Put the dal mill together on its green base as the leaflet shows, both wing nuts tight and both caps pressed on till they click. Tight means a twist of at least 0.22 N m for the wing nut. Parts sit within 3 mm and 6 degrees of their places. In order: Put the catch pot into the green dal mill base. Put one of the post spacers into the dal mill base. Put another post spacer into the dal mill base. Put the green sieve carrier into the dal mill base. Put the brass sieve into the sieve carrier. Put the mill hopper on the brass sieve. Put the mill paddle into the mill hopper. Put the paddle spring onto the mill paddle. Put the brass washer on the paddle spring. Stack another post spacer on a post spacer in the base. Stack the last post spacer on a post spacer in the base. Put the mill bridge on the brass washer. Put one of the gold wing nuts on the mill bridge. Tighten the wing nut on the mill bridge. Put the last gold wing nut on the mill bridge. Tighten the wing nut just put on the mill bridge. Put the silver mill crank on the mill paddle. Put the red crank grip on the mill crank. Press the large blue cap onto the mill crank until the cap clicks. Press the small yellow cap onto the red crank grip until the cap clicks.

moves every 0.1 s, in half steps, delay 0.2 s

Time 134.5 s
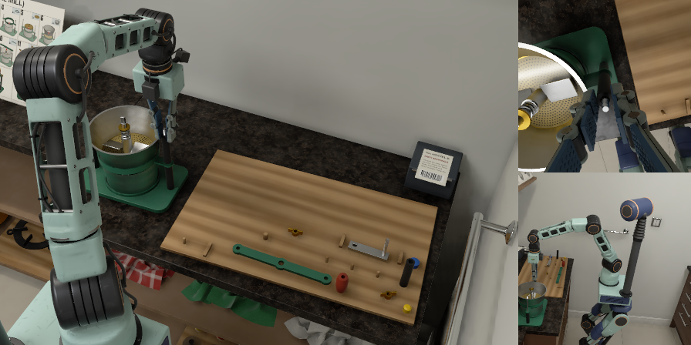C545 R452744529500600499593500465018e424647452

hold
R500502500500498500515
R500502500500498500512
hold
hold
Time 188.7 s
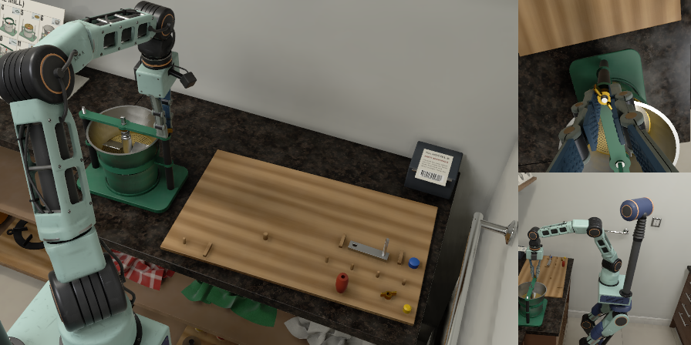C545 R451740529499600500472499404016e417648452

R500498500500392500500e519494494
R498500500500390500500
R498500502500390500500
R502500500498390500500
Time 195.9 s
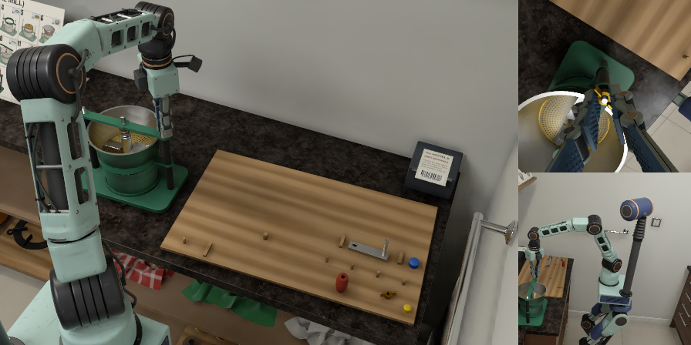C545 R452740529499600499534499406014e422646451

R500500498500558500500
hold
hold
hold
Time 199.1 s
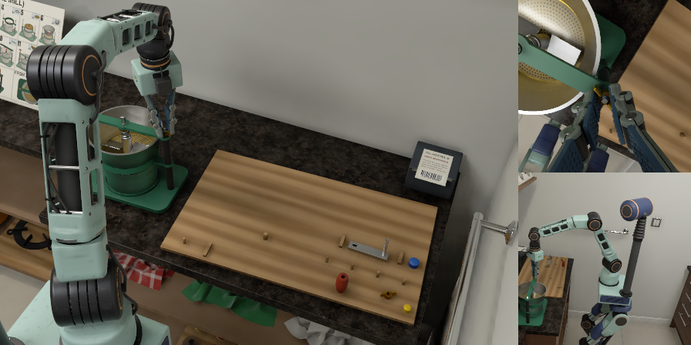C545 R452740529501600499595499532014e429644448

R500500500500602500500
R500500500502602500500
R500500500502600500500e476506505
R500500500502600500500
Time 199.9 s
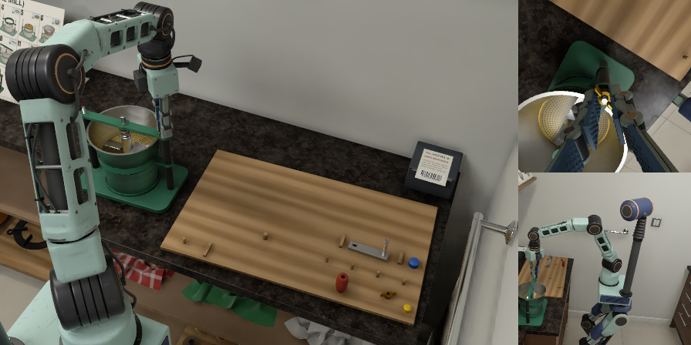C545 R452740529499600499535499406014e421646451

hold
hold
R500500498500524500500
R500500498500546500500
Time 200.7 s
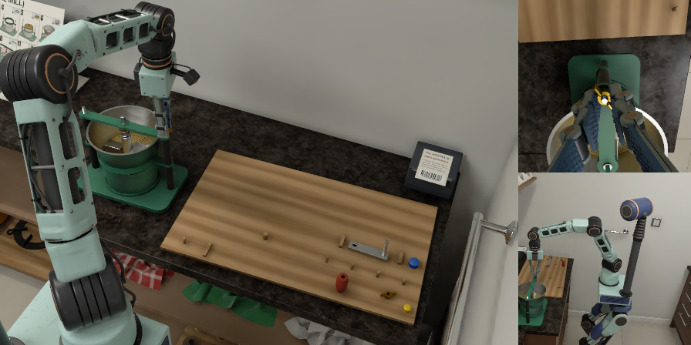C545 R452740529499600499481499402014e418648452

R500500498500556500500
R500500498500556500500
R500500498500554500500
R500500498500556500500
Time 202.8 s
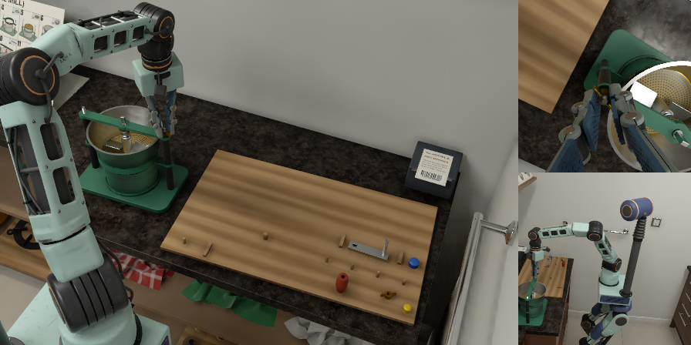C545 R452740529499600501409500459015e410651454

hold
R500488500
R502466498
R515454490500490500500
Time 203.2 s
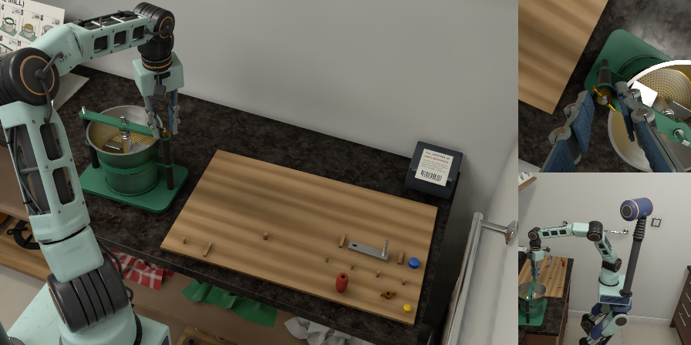C545 R452740529499600501408499460030e410651454

R534460478500476500500
R551478468500466500519
R558496463500464500500
R560510463500464500500
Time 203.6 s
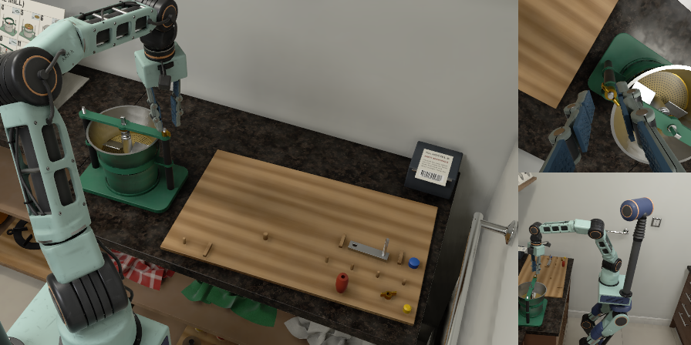C545 R455732527499600501412500452030e413648450

R560518463498462500500
R558520463498462500500
R558520463500462498500
R558520463500462498500
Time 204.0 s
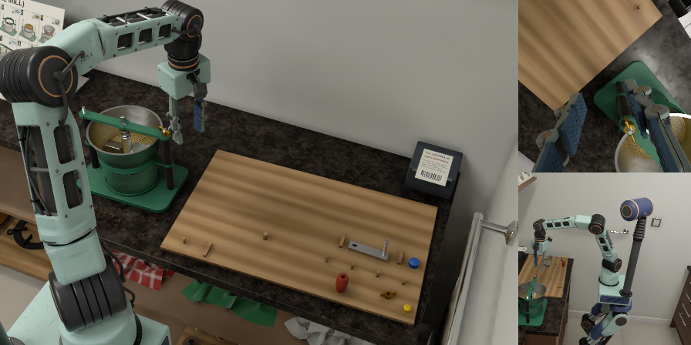C545 R468733518498600501429499430049e421644447

R558522463500464500500
R558522463500464500500
R558520463500464498500
R558520463500462498500e525502505
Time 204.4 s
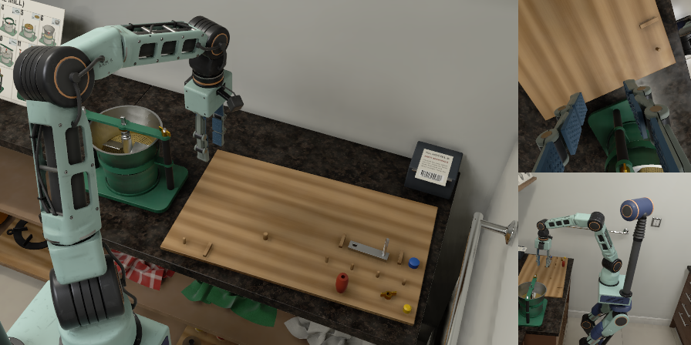C545 R481738510499600501452500412049e427643446

R558522463498462500500
R558522465498464500500
R560522463500464498500
R558520463500462498500
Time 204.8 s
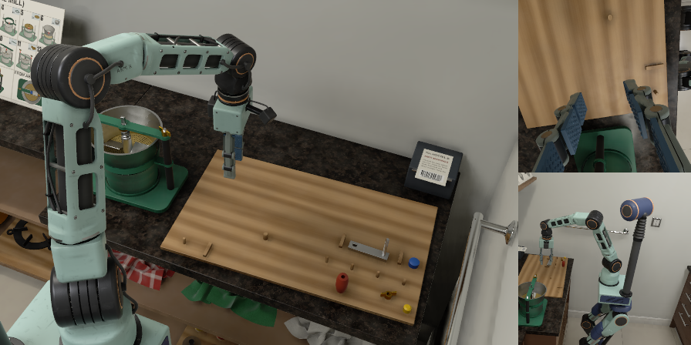C545 R494743502499600500479500402049e434643447

R558520463500462500500
R558522463500462500500
R556522463500464500500
R558522463500464500500
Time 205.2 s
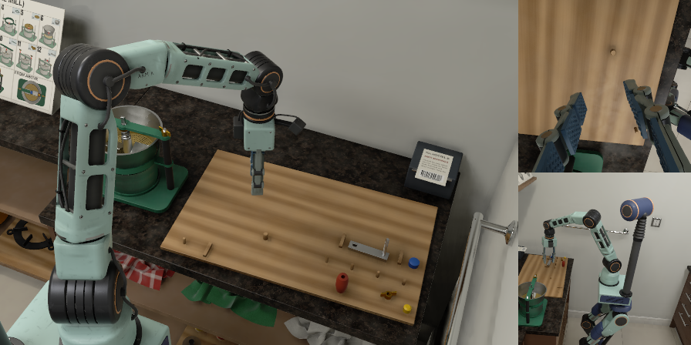C545 R507747494499600500507500400049e441644447

R560522463500462498500
R558520463500462498500
R556520463500464500500
R558522463500464500500
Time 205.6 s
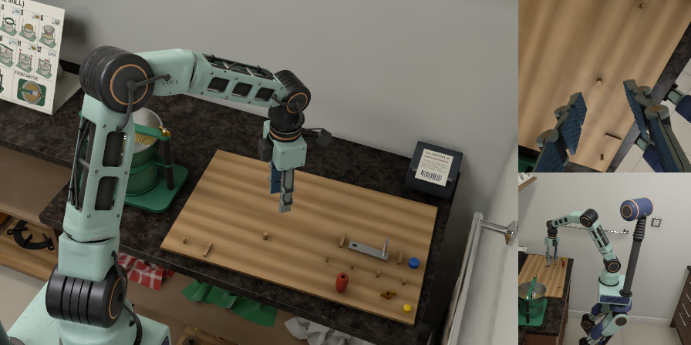C545 R520753486499600500535500406049e450646448

R558522463500462500500
R558520463500462498500
R558520463500462498500e540518501
R558522463500464500500
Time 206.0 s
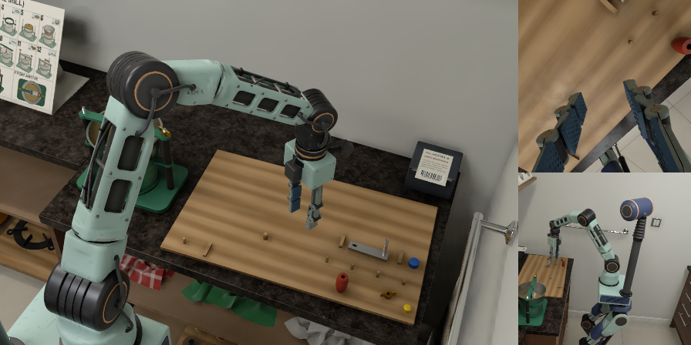C545 R532757478499600500560500420049e460649448

R558522463500464500500
R558522463502462498500
R558522463502462498500
R558520463500464500500
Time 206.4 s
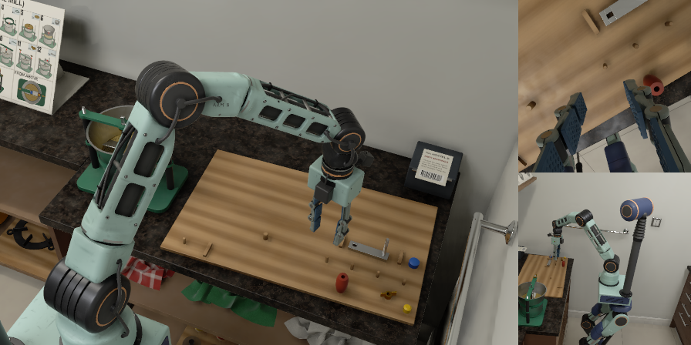C545 R545762470499600499580501440049e470653448

R558520465500464500500
R556522463500462498500
R556522463500462498500
R556524465500464500500
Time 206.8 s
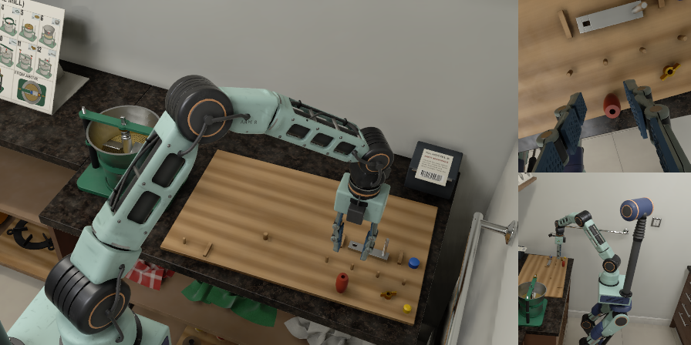C545 R558767462499600500594501465049e482658445

R558526463500464500500
R554528465500464498500
R547530470502468498500
R534530480502476498500
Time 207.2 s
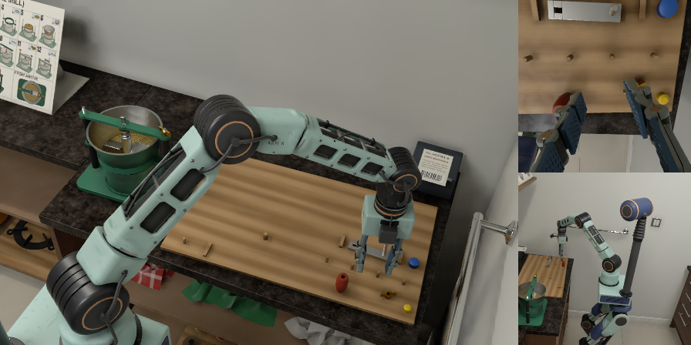C545 R571772454499600499600501493049e493665441

R519524488500486498500
R508514497
hold
hold
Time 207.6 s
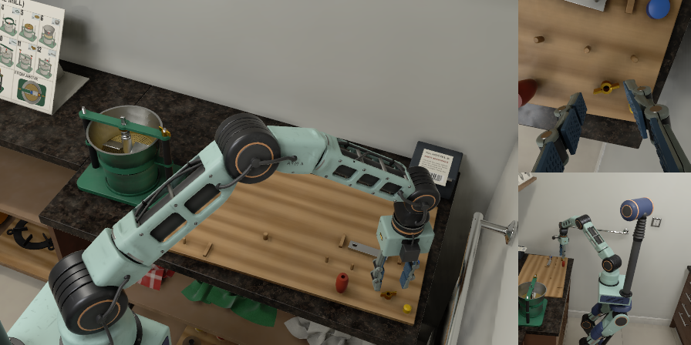C545 R578778449499600500599501512049e500671438

R498500498500500500500
hold
R500508500
R500522500502500500500e505510507
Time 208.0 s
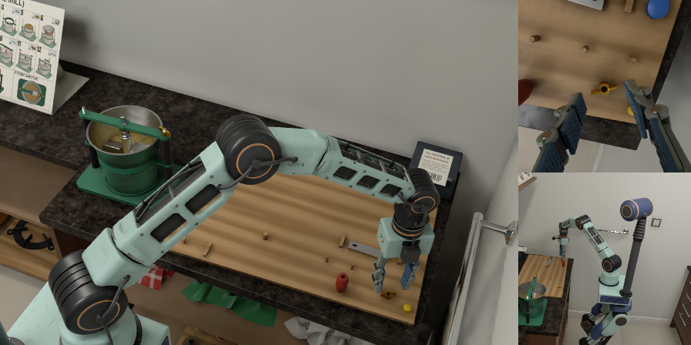C545 R578779449500600500599500512049e500671437

R500530500
R500528500
R500522500
R498514500
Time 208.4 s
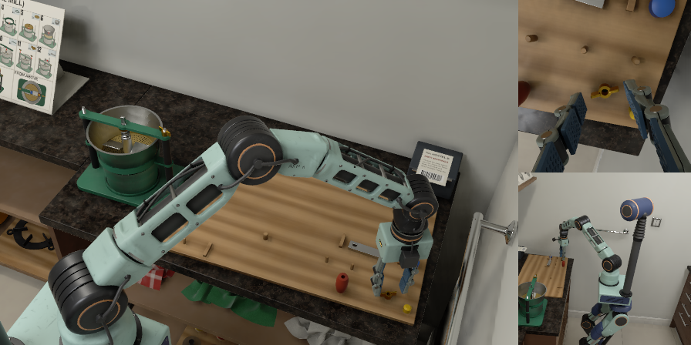C545 R578783449500600500599500512049e501673438

R500508500
hold
hold
R500500500500500500460
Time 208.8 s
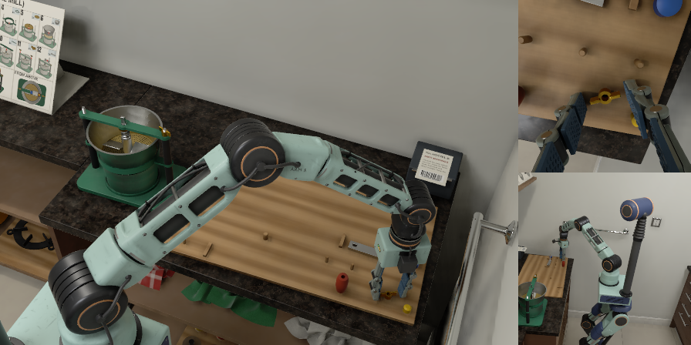C545 R578786449500600500599500512049e502675439

R498500500500500500460
R500500500500500500460
R500500500500500500461
R500500500
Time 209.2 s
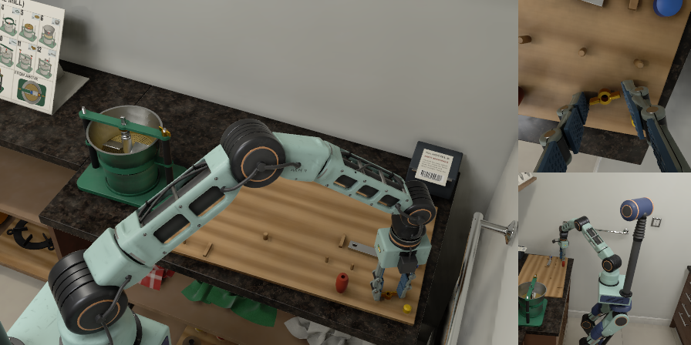C545 R578786449500600500599500512039e502675439

hold
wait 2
R496476502
R487452508
R460440523
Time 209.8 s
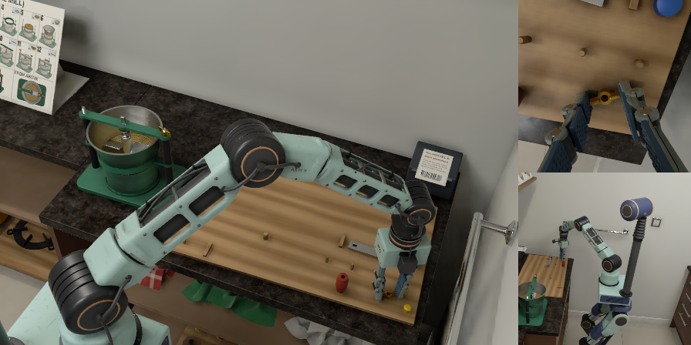C545 R578786449500600500599500512035e502675439

R436440538
R419444548498502500500
R413452549
R411460551500502502500
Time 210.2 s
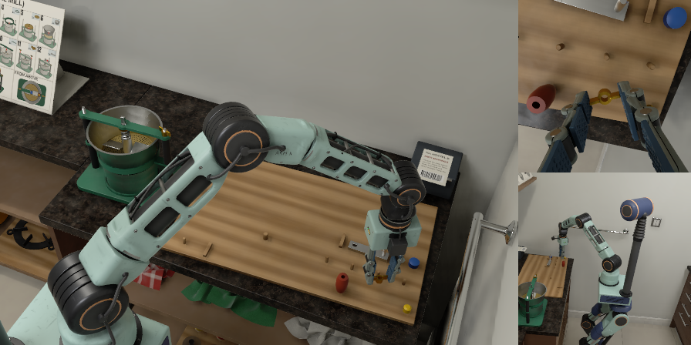C545 R570775454501600501599499512035e493664439

R410464553500502504500
R410466553
R410468553498502502500
R406468555e432468502
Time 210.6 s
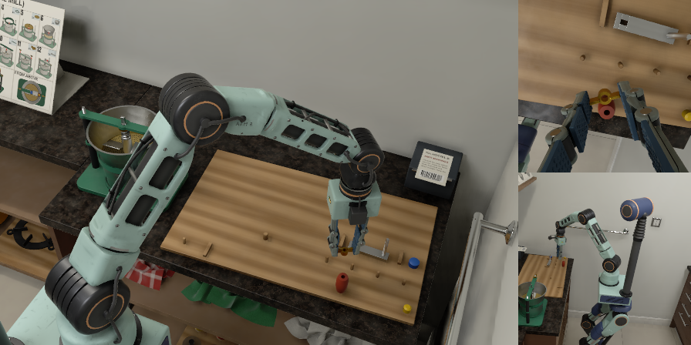C545 R551765465501600501599499510035e477652441

R406468555500502502500e436472500
R408470555
R408470555500502502500
R408470553
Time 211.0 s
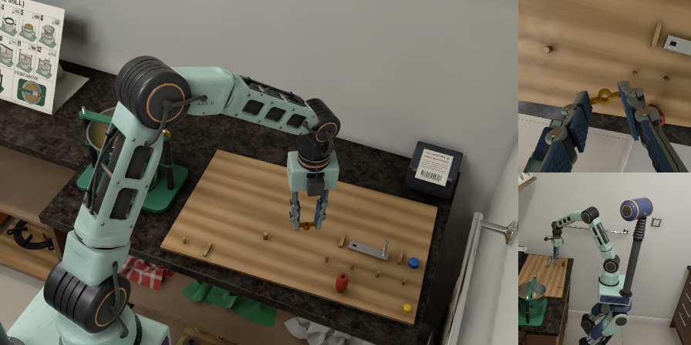C545 R530758477500600500600500509035e462645441

R408470553
R408470553500502500500
R408472555
R408470555
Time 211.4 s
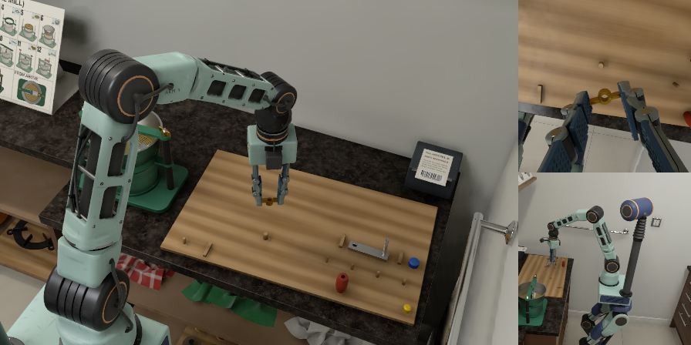C545 R510751488500600500600500508035e451640437

R406470555500502502500
R408470555
R408470553
R408470553500502502500
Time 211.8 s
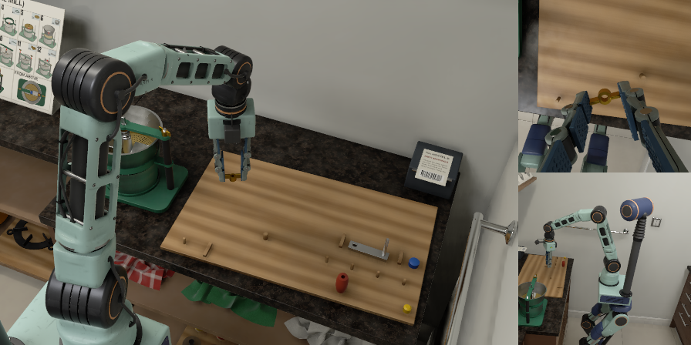C545 R489745500501600500600499506035e443638435

R408470553
R408472555
R408472555502502502500
R408470553
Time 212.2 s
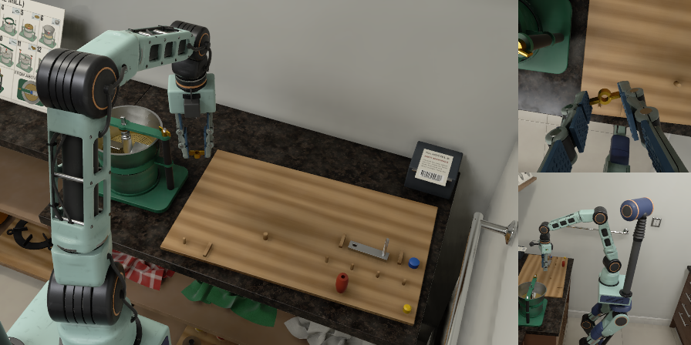C545 R469738512500600500600500505035e438638436

R408470553
R408472555500502500500
R408474555e468518536
R406474553e464522538
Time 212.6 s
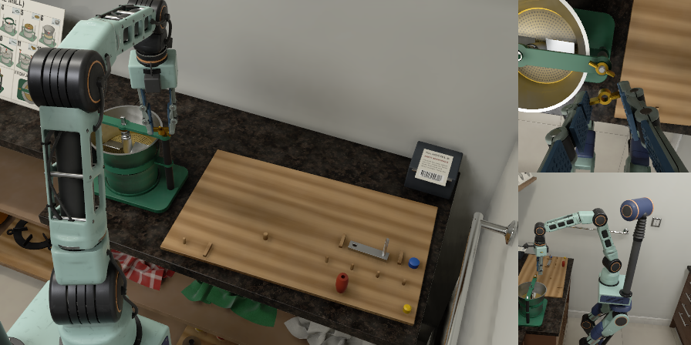C545 R448731524500600500600500504035e433640440

R406476553500502502500
R406480555
R406488555
R408498553502502500500
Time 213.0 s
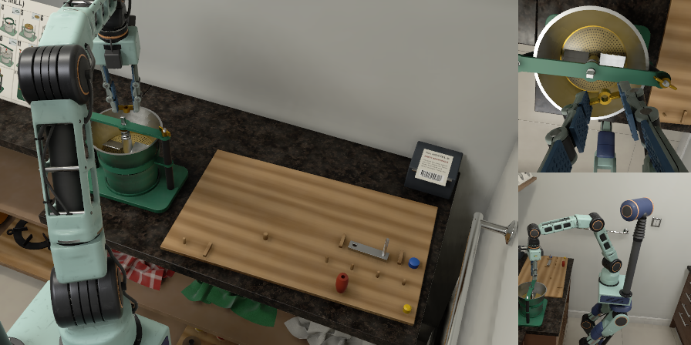C545 R428726535500600499600500503035e426645449

R415510548
R434524538
R457534525
R479530513
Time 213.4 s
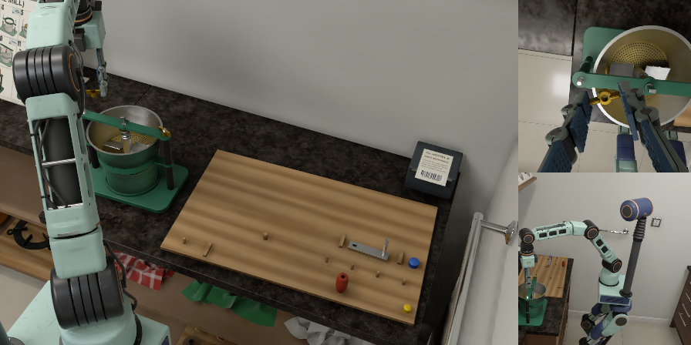C545 R408725547501600499600499502035e418654460

R493522505
R498512500500500502500
hold
hold
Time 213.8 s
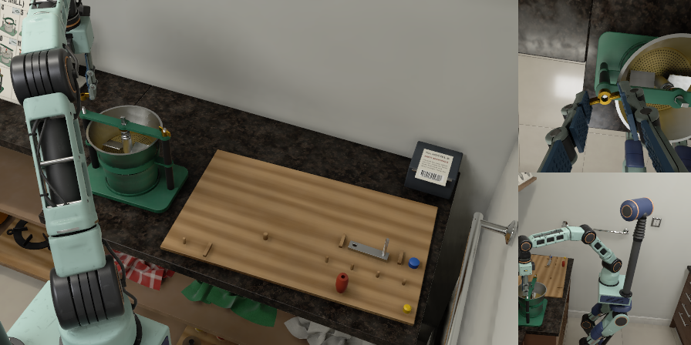C545 R402731550500600500600500502035e416658464

R502500500
R502502498
R499506494
R499508492
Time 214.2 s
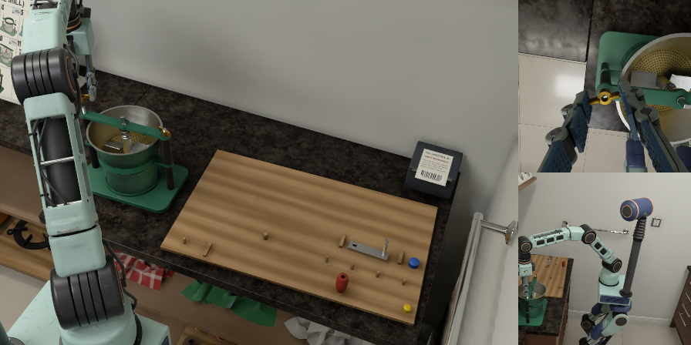C545 R401732550500600500600500502035e416658464

R499506492
R499506490
R499506492
R500508496
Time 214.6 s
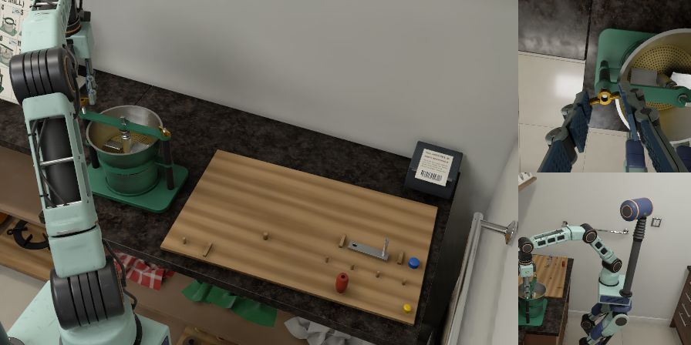C545 R401733549500600500600500502035e416657463

R500510498
R500510500
R500510500
R500510500
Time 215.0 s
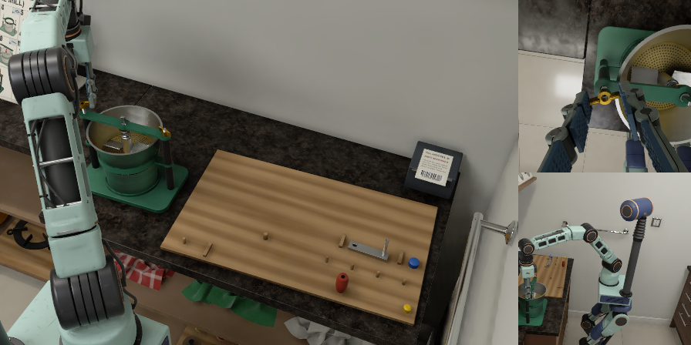C545 R401735548500600500600500502035e416656462

R500510500
R500508500
R500508500
R500510500
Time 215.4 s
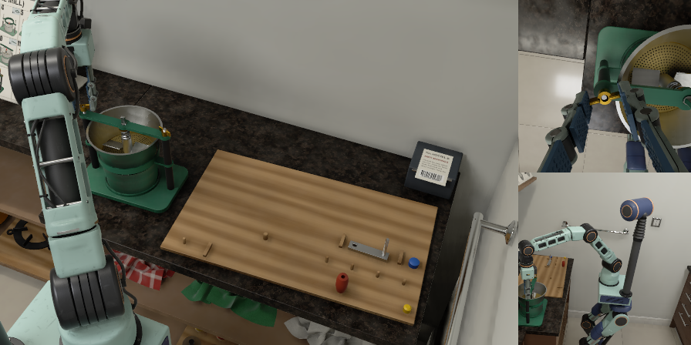C545 R401737548500600500600500502035e416656462

R500510500
R500500500
hold
hold
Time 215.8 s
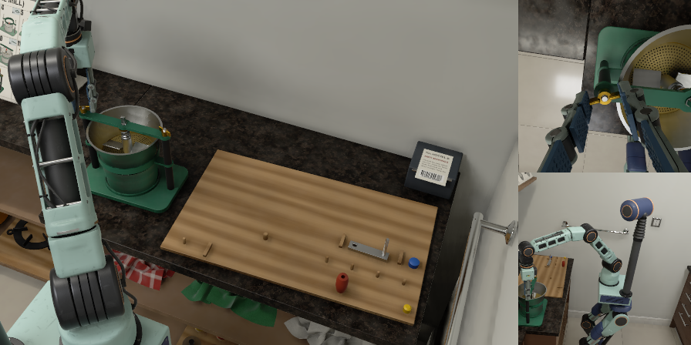C545 R401738548500600500600500502035e416656462

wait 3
R500500500500542500500
R500500500500582500500
R500500500500594500500
R500500500500596500500
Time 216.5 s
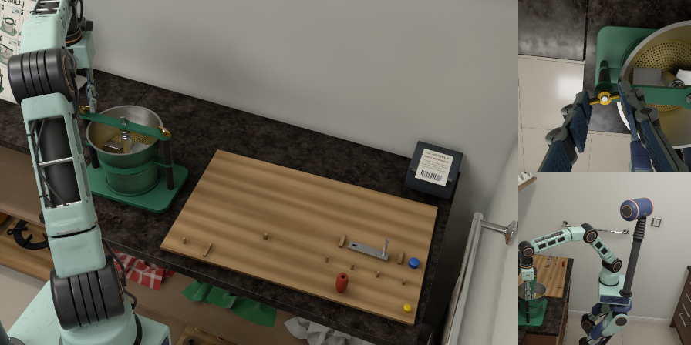C545 R401738548500600500599500489035e415656462

R500500500500596500500
R500500500502594500500
R500500500502596500500
R500500500502596500500
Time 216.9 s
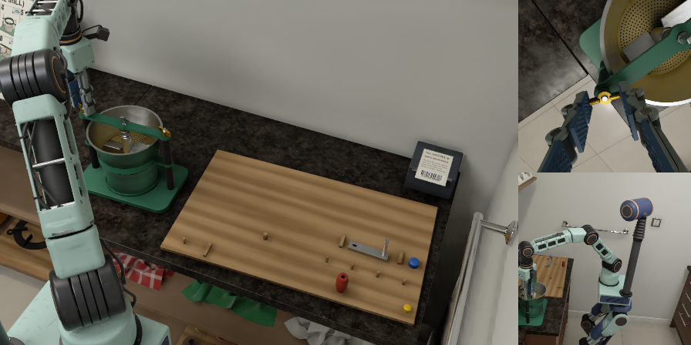C545 R401738548500600499567500426035e411657462

R500502500502596500500
R500502500502596502500
R500502500502596502500
R500502502502590500500
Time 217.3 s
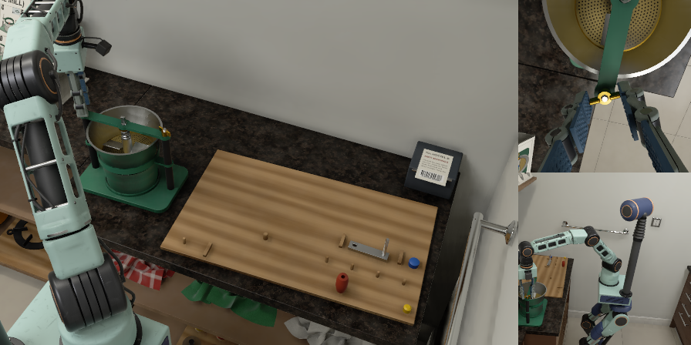C545 R401738548500600499501499400035e408658461

R500502502502556498500
R500502502502518498500
hold
hold
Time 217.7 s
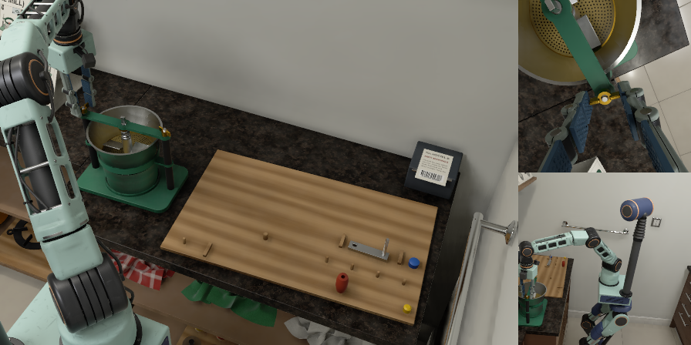C545 R401739548499600500444500417035e405659461

R500502502500494500515
R500502502500480500500e496502500
R500502502500444500500
R498498498500410500500
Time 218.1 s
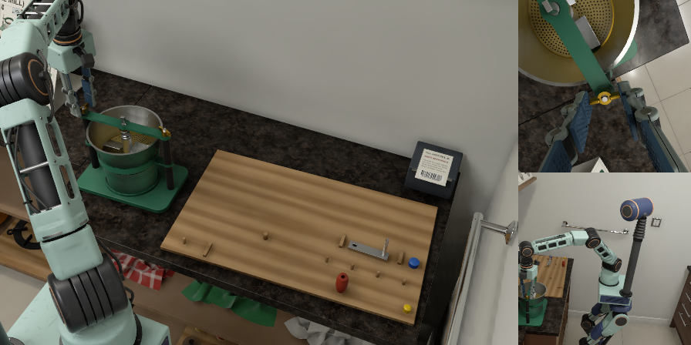C545 R401739548499600500444499417035e405659461

R500496500500396500500
R500500500500392500500
R500502502500392500500
R500500500500392500500
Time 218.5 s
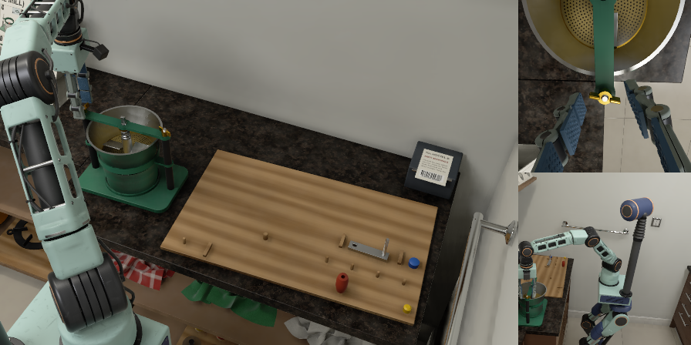C545 R401739548500600499500499400050e407658461

R500498500500392500500
R500500500500394500500
R500500500500392500500
R500500500500392498500
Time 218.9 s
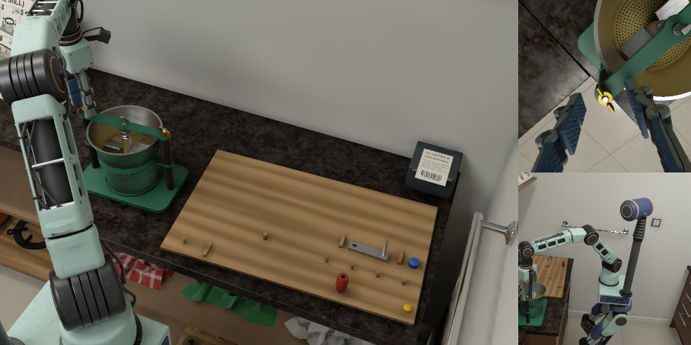C545 R401739548500600500573500432050e412657462

R500500500500392498500
R500500500498394500500
R502500500498394500500
R502500500500394500500e512498501
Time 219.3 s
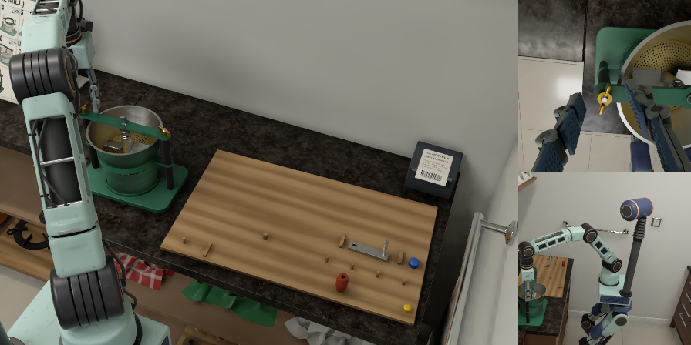C545 R401739548501600500600499507050e416656462

R500498500500392500500
R500500500500394500500
R500502500500392500500
R500500500500392498500
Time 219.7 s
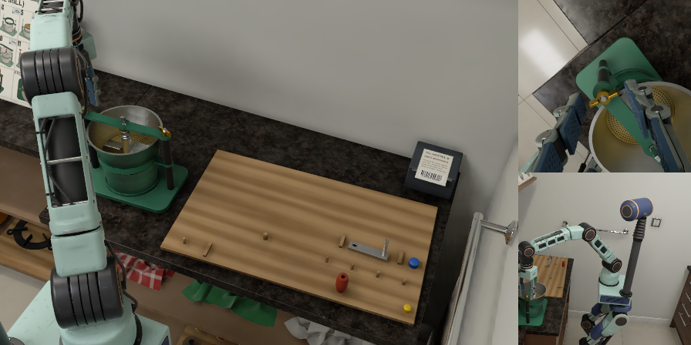C545 R401738548500600500564500577050e420656463

R500500500500392498500
R500500500500394500500
R500500500500394500500
R500500500500398500460
